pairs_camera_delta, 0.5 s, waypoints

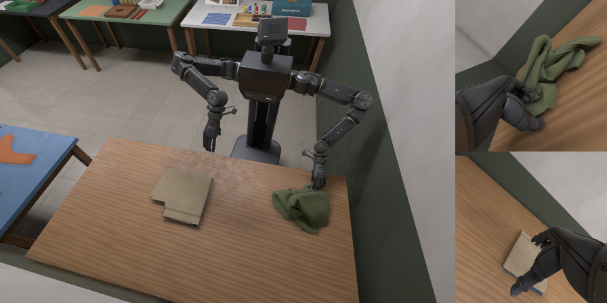R -55 -44 953, 4 57 82, -31 79 -53, 81, tips 13 -10 103, 18 89 104, 3 90 105, -11 90 102, -24 88 86. L 458 174 1098, -1 81 58, 15 -57 81, 42, tips 12 -12 105, 18 -67 106, 3 -67 105, -11 -67 103, -23 -69 92. Base. Camera 1045, -4 -57 -82

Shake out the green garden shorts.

R: position x=+0 y=+0 z=+0 | L: position x=+0 y=+4 z=+6 rotation rx=+0.1 ry=-0.1 rz=-0.1 thumb thumb_x=+0 thumb_y=+0 thumb_z=+0 index index_x=+0 index_y=-1 index_z=+0 middle middle_x=-1 middle_y=+0 middle_z=+0 little little_x=+0 little_y=+0 little_z=+0 | base forward=+0 left=+0 turn_left=+0.0
